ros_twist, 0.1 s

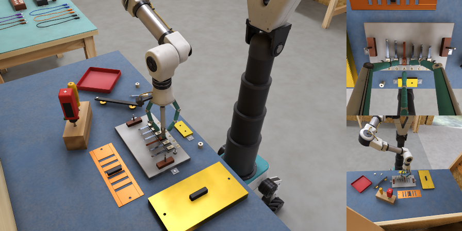R 452 -32 57, 0 0 -100, -58 -81 0, 34, tips 0 -24 199, 20 11 199, -20 11 199. Base. Camera 884 592 808, -45 -59 -67, -79 61 0

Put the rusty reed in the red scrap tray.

twist: {linear: {x: 0.000, y: 0.000, z: 0.000}, angular: {x: 0.00, y: 0.00, z: 0.00}}
gripper: {position: 0.033}
thumb: {thumb_x: 0.000, thumb_y: 0.015, thumb_z: 0.000}
index: {index_x: -0.011, index_y: -0.005, index_z: 0.000}
middle: {middle_x: 0.000, middle_y: 0.000, middle_z: 0.000}
cmd_vel: {linear: {x: 0.000, y: 0.000}, angular: {z: 0.00}}
